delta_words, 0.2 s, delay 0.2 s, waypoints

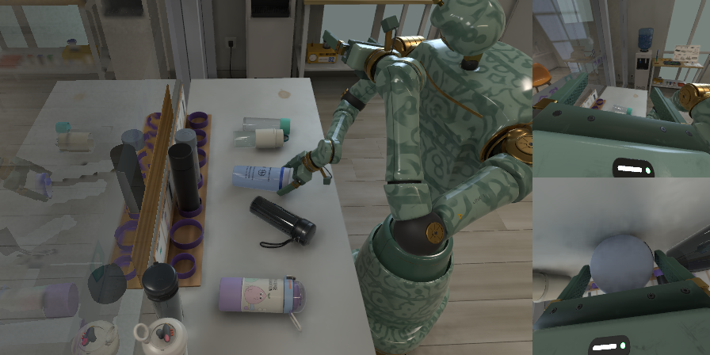R 80 1030 1030, -67 74 11, -15 1 -99, 110. L 200 442 896, -32 7 94, 91 28 29, 110. Base. Camera 1074, 1 70 71, 100 -2 0

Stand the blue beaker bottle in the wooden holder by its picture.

R down 5 cw 1 L right 1 tipaway 0
